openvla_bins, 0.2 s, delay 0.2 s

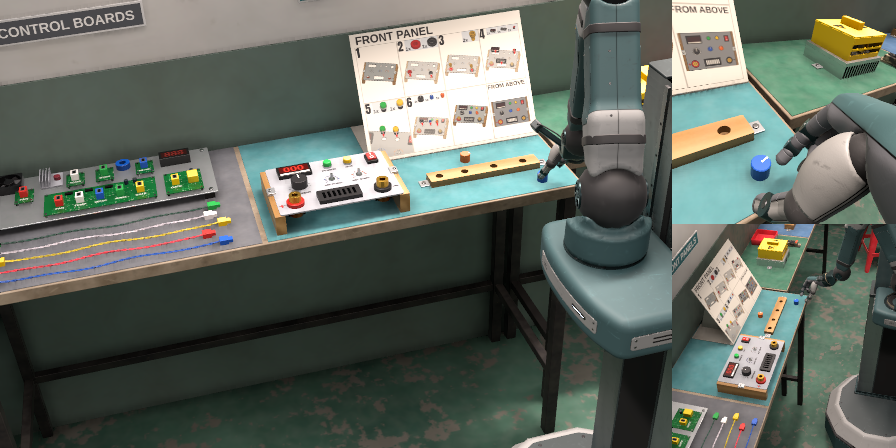R 462 -120 2026, -36 54 76, 62 -47 62, 20, tips 15 22 125, 15 71 125, 6 44 74. Base. Camera 1117, -6 -83 -56

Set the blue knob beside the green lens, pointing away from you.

128 128 128 128 128 128 54 128 128 128 128 128 128 128 128 128 114 128 128
